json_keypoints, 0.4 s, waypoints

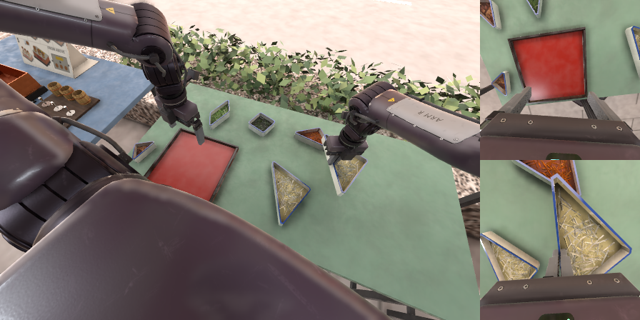R 589 -34 103, 0 0 -100, 57 -82 0, 3. L 328 393 234, 0 0 -100, 0 -100 0, 110. Base. Head 35 58. Camera 110 39 678, 43 30 -85, 57 -82 0
{"right": {"points": [588.5, -33.1, 223.3, 581.9, -24.0, 103.3, 595.1, -43.0, 103.3]}, "left": {"points": [328.1, 392.8, 353.9, 327.8, 327.8, 233.9, 327.8, 457.8, 233.9]}, "base": [0.0, 0.0, 0.000], "head": [0.606, 1.011]}

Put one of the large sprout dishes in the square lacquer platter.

{"right": {"points": [588.1, -32.0, 224.7, 582.8, -24.8, 104.6, 594.4, -41.4, 104.8]}, "left": {"points": [327.9, 393.1, 353.8, 327.7, 327.9, 233.8, 327.8, 457.9, 233.7]}, "base": [30.3, 78.7, 0.210]}
